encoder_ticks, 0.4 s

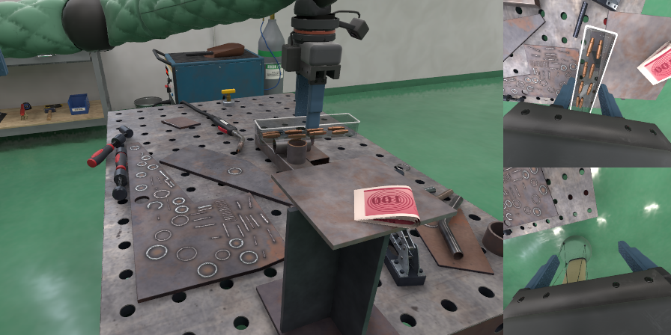R joints 91 64 -59 126 111 -115 67, 555 -323 496, 0 0 -100, 0 -100 0, 110. L joints 92 -1 -77 53 84 -101 46, 946 -174 366, -1 0 -100, -13 -99 0, 44. Torso joints 660. Camera 675 -659 564, 29 83 -48, 94 -33 0
3089,2776,1380,3483,3307,736,2809,110,3099,2041,1167,2649,3006,898,2569,44,660

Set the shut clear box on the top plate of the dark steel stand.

3090,2773,1379,3483,3307,735,2812,110,3107,1918,1168,2456,2976,920,2593,33,660
